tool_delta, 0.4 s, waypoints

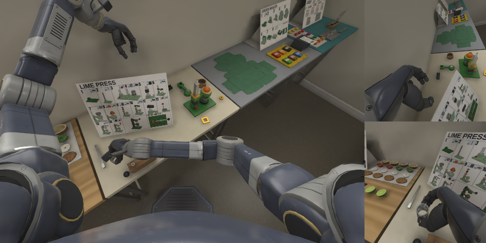R -305 606 184, -47 82 -33, -57 1 82, 30, tips 15 23 124, 23 68 125, 6 68 125, -10 42 56, -22 42 51. L -228 334 559, 19 97 -15, -36 -8 -93, 42, tips 15 -19 124, 24 -75 125, 6 -75 125, -10 -41 66, -22 -39 60. Base. Head 0 58. Camera 700, 0 85 53, 100 0 0

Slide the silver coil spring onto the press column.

R460514411499500503485t501517496i499491498m500493498r500500500l501499500 L500500500500500500499t500500500i500501500r500500500l501500500 B500500500
